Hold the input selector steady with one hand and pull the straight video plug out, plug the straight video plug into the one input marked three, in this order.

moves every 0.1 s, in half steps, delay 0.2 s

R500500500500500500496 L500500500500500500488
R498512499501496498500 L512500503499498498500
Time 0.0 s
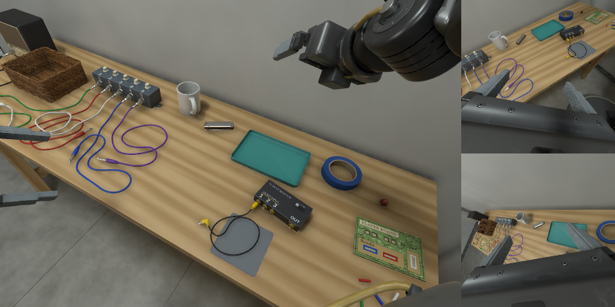C548 R539556359479560577594534499110e605517273 L424592325566558548537531412110e327574267

R497532497499488496493 L529500508497494495477
R495560494498478491500 L552500513493490494500
R498582493499472489496 L572498517492486491488
R498594491500468487500 L582498520493482490500
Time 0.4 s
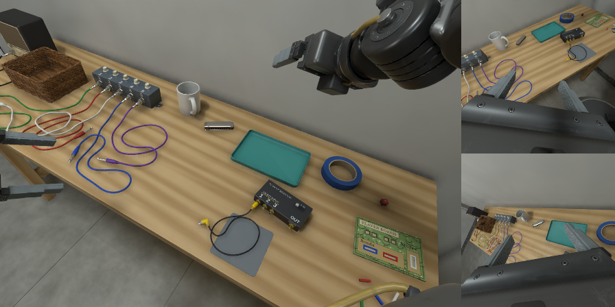C548 R539560359477561576595531504103e606520274 L428592326566557549540529413087e329575269

R495598488500466487497 L584500518493482490488
R491600487500464485500e494678519 L582498518493482490500
R492600485502466486496e492636491 L581500515493482490489
R499602481502468486500e495600467 L582498513493480490500
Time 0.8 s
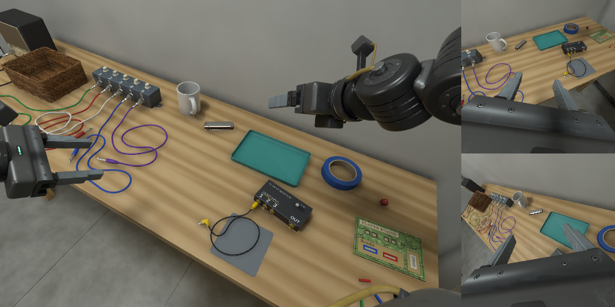C548 R538579357465564569594523526096e610549277 L445592330564555553551521417063e342576280

R500600477501466488497e495582461 L582498511493480490488
R500600477503466488500e491580458 L584498512493482490500
R501604475504466487496 L584500512495482490489
R502604473506466487500 L582498511495482488500
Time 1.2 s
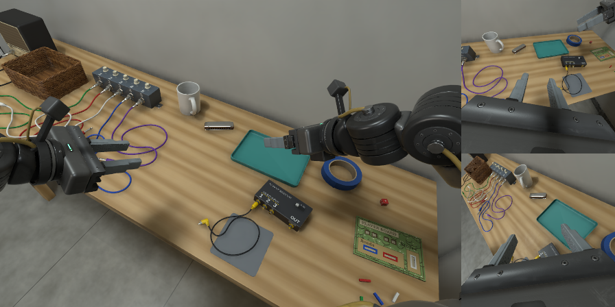C548 R537600353456567560586514548089e608573273 L461592333560554559564512424040e358575290

R504606472504466487500 L583498510495480488500
R503592474505472489500 L572504509496482491500
R504574478505476491500 L557510506498486493500
R504556480502482492500 L538516505498490493500
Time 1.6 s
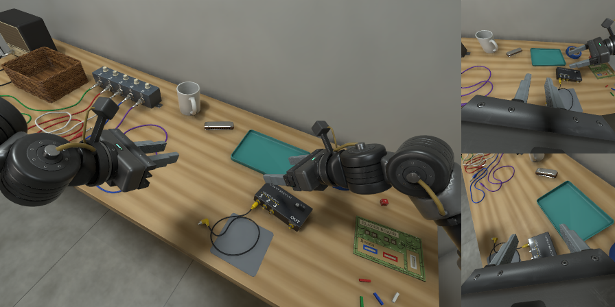C548 R538622348449569551573505568085e605589265 L479592336557552564574504432029e377575297

R501536488502488494500 L522514502499494496500
R498520493 L512508501
R499510496 L506504500
R501504498500500500500
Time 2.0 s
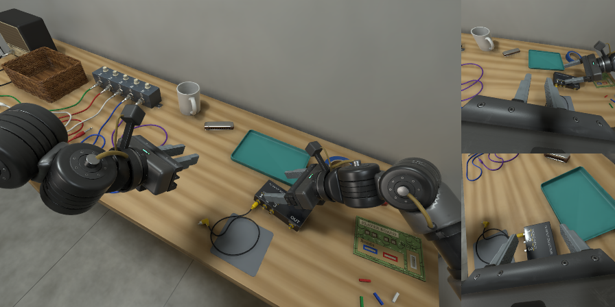C548 R538633345446571546565500576085e604595260 L486595337554550567578500437029e387578297

hold
hold
R500500500500500500497
R498514499
R494530498
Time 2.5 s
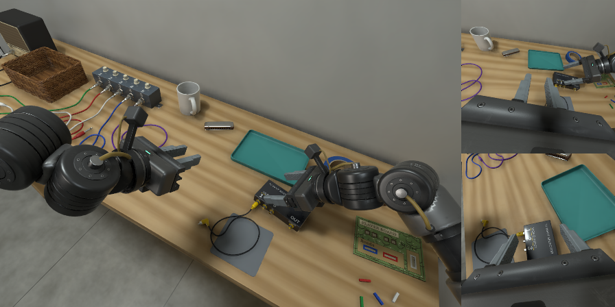C548 R538633344446571546565500576085e603596259 L487595337554550567578500437029e388578297

R494538498
R496536499
R498528499
R499518498
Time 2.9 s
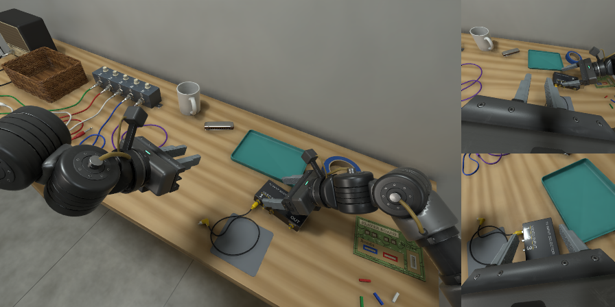C548 R538638344446571546565500576082e602599258 L487595337554550567578500437029e388578297

R500508500
hold
R500500500
R500500500500500500468
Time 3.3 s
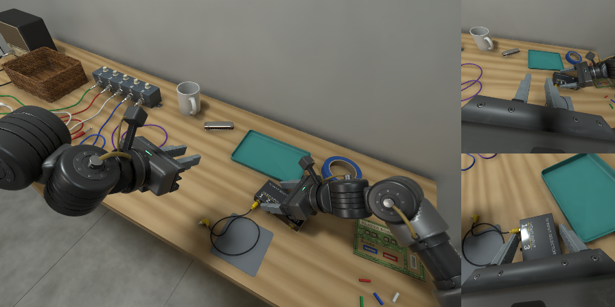C548 R538643344446571546565500576082e600601257 L487595337554550567578500437029e388578297

hold
hold
hold
hold
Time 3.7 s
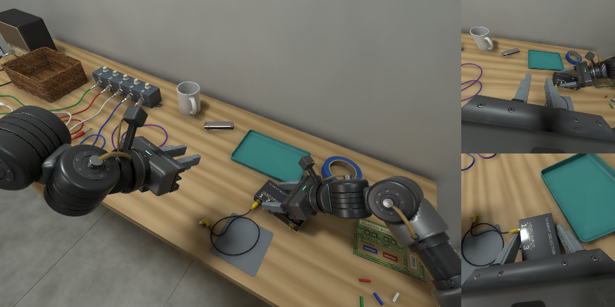C548 R538643344446571546565500576069e600601257 L487595337554550567578500437029e388578297

hold
R498498499
R498490499
R498478499
R498456499
R496434501
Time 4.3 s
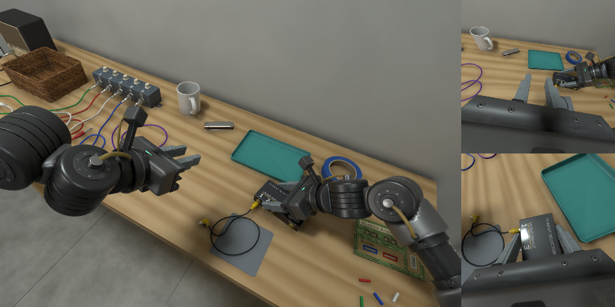C548 R537642344446571546565500576069e601601257 L487595337554550567578500437029e388578297

R490414505
R483400508
R474398509
R467402513500498500500 L500500500
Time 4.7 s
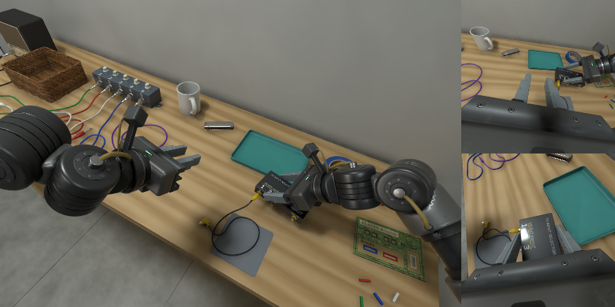C548 R537630345446570546565500576069e604594261 L487595337554550567578500437029e388578297

R457424519500496500500 L503504503
R450446523e500432563 L505508506
R448462522e493446558 L505512510
R447476524e478488560 L512518516
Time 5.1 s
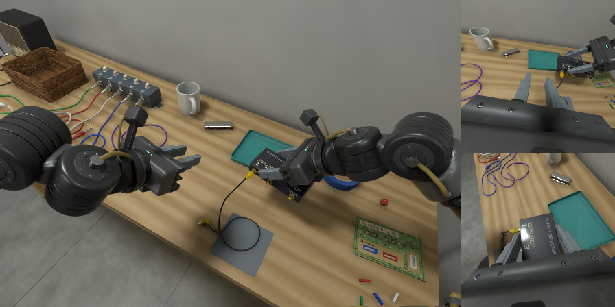C548 R530611347446571546564500577069e607578273 L487595337554550567578500437029e388578297

R445488525500498500500 L519526522
R443496525 L522532525
R450498523500496500500e461524555 L521532527
R458500517e471506542 L517526522501498498500
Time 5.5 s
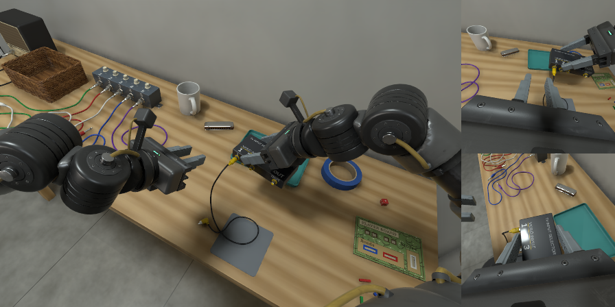C548 R519606352446571545564500577069e603574286 L490599340554550567578500437029e389581297

R469498512e481500528 L511516512
R479498506e489498518 L507508506
Re498494508
R496500501
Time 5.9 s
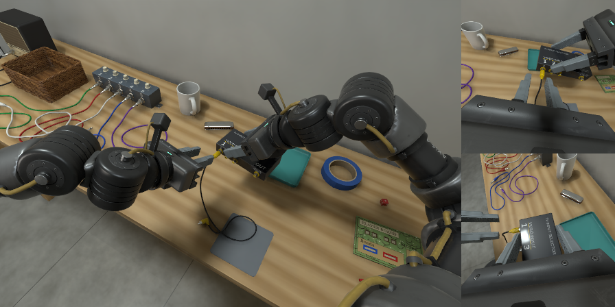C548 R510606356445571544562500578069e596577295 L493605345554550568578500438029e391583296

hold
hold
R500498500
hold
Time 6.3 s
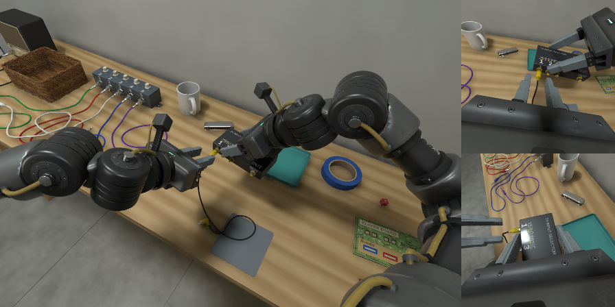C548 R509606357445571544562500578069e596577297 L494605346554550568578500438029e391583296

L500502500500500500489
L505508506
L509514511
L513518514500502500500
L513518514
L513516514
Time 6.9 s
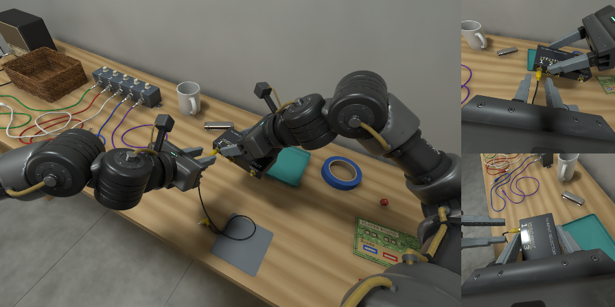C548 R509606357445571544562500578069e596577297 L495607347554550568578500438029e392584296

L509512511
L506508508
L505504506
hold
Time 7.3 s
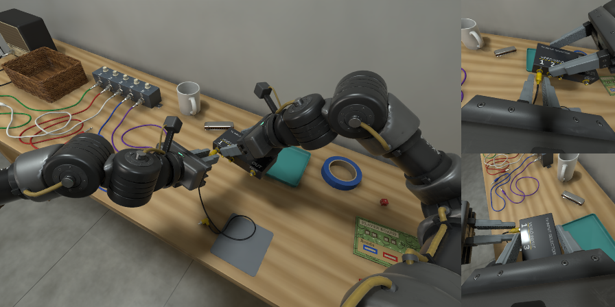C548 R509606357445571544562500578069e596577297 L497610350554550567578500437018e394584296

hold
hold
hold
L500500500500500500482
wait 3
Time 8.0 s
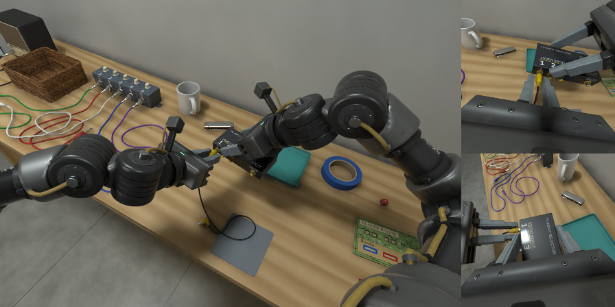C548 R509606357445571544562500578069e596577297 L498611351554550567578500437018e394584296

hold
L495500494
R500498500502502499500 L494500492
R504498501502504499500 L491500489
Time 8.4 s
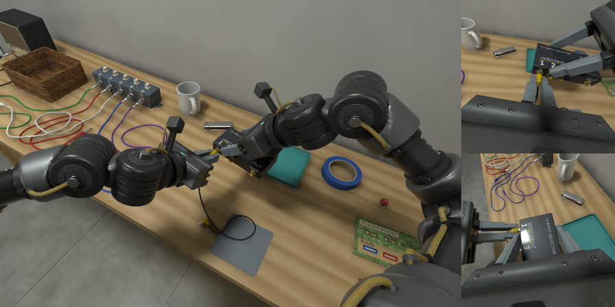C548 R509606357445571544562500578069e596577297 L498611350554550567578500437010e394584296

R505498504503506497500 L489500486499500502500
L488500484
R510498509506508495500 L486500483
L485500481
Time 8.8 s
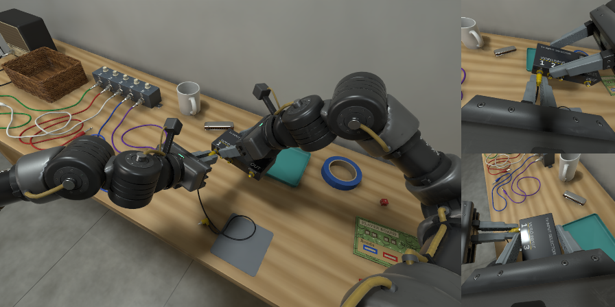C548 R508606356444571544562500578069e596577297 L497611349554550568578500437010e393585296

R508498509503506497500 L485500481
R498500499500498500500 L491498489
R499500498498496501500 L494498492
hold
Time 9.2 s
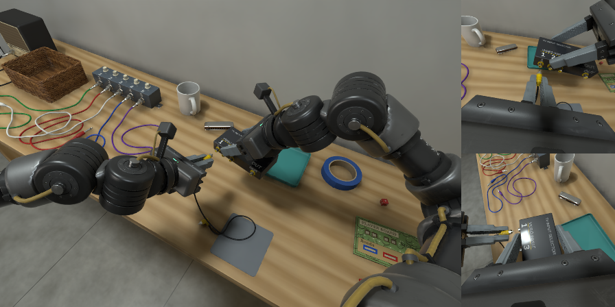C548 R509606357447571547564497576069e596577297 L494611346554550567578500437010e391585295

hold
hold
R499498498499498502500 L509500492
R499498498498498501500 L517500486501500498500
R499498498498498501500 L528500477
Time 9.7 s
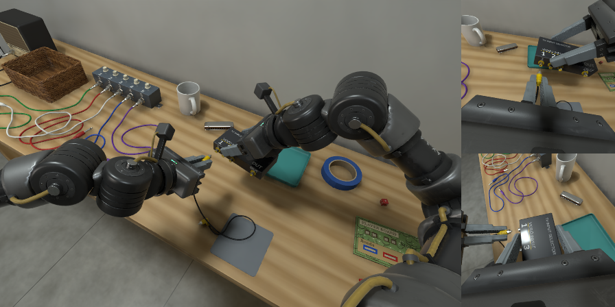C548 R509606357446571545563499577069e596577296 L494611346554551567578500437010e390586295

L533500474
L531500478
R500500500 L529500486
L521500494
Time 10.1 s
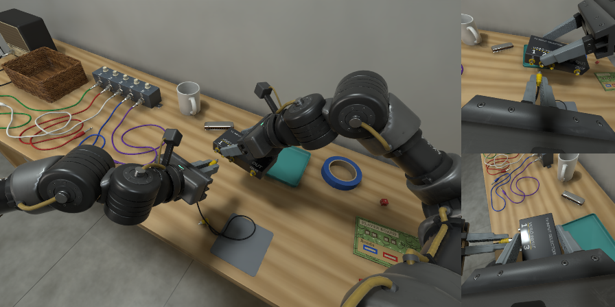C548 R509606357445571544562500578069e596577296 L499611342554550568578500437010e394586295

L513498500
L507498504
L505498506
L506500508
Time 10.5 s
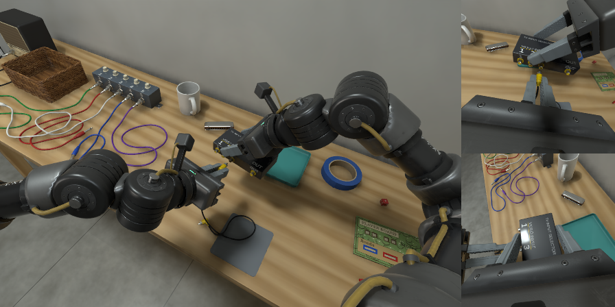C548 R509606357445571544562500578069e596577296 L503611340554550568578500437010e399586295

L508500509
L508500509
L507498510
R499498498498500501500 L509498513
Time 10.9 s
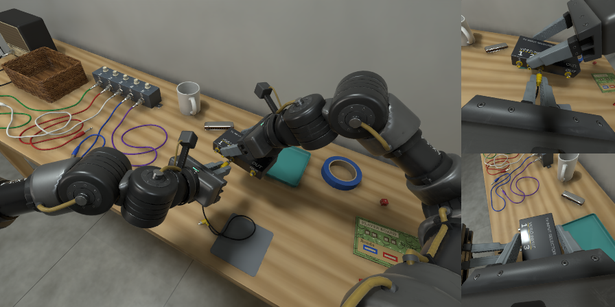C548 R509606357445571544562500578069e596577296 L505611342554550567578500437010e400586295

R497498497497498503500 L510498515
R493500494 L512500516
R492500491494498505500 L511500518502500499500
L513498518
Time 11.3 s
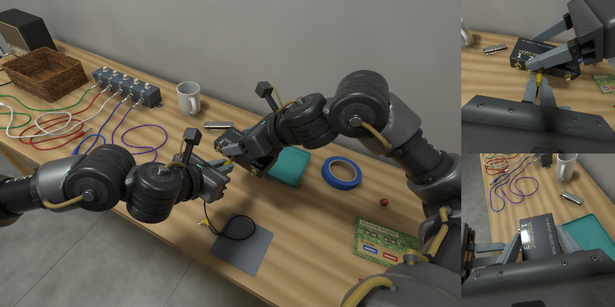C548 R510606357445571544562500578069e596577296 L506611343554550567578500437010e402585295

L512498516
hold
hold
L507500512
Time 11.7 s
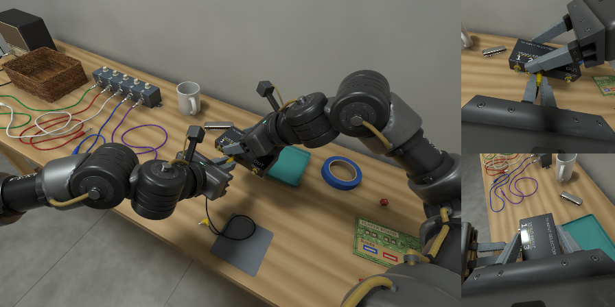C548 R510606358445571544562500578069e596577296 L508611345555550568578500437010e403584296

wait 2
R487500486495498503500 L501500504
R489500486498498501500 L495500496
L492500491498498499500
R495500494500500500500 L490500491
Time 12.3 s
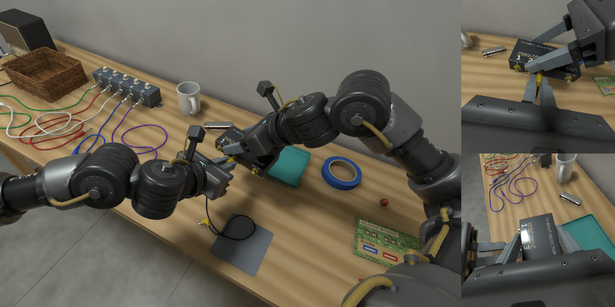C548 R510606358445571544563500578069e596577296 L507611345555550568578500437010e403584296

L493500494
hold
hold
L498500499500500500510
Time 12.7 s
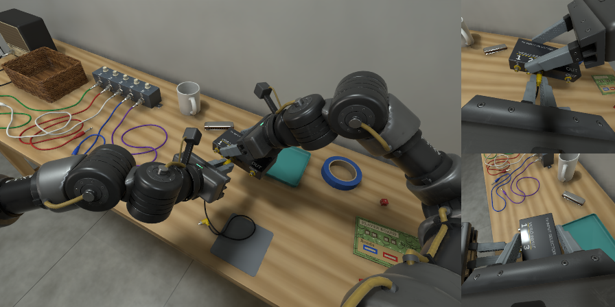C548 R509606357444571544562500578069e596577296 L506611343554550568578500437010e402585295

L499498498500500500513
L486496483
L472488467500500500508
L458466450
R501498496 L455446441500500500505
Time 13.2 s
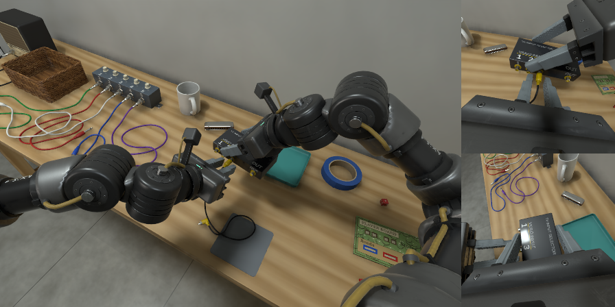C548 R509606357445571544562500578069e596577296 L505610342554550567578500437023e401585295

R517498490 L456440445
R537500482500502500500 L465448456499500502506
R560502472 L476462468
R577504464499502502500e571380406 L485474479
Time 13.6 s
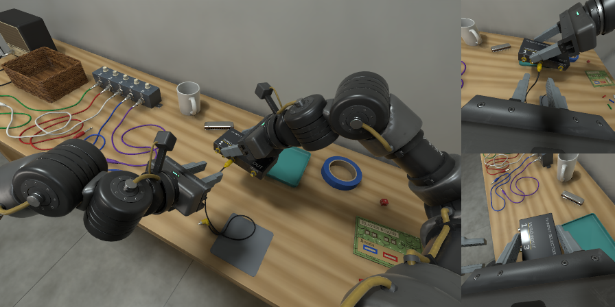C548 R510606356445571544562500578069e597576295 L496601331555550567578500437034e397587295

R580514463500502500500e559324411 L493488490
R573530465500502500500e529312436 L497494497500500500500e499488504
R560554474
R549576481500502500500 L498502501
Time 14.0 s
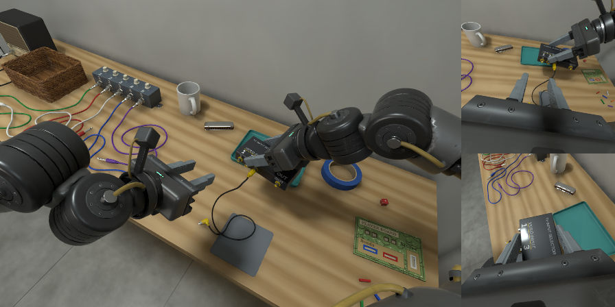C548 R525608350446571545564500577069e609554279 L493596327554550567578500437040e399584296

R536590485
R526592489500502500500
R517586490
R510576493 L498498499
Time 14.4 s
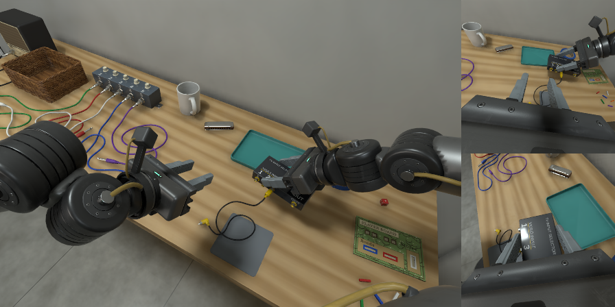C548 R535621346446571546565500576069e610540275 L492596327554550567578500437040e398584296

R506560495
R502546499
R502530499
R501520498
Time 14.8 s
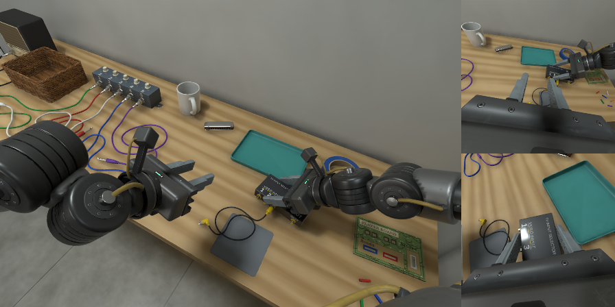C548 R537637344446571546565500576069e611551276 L493596327554550567578500437040e399583296

R501510498
R500504500500500500514
hold
hold
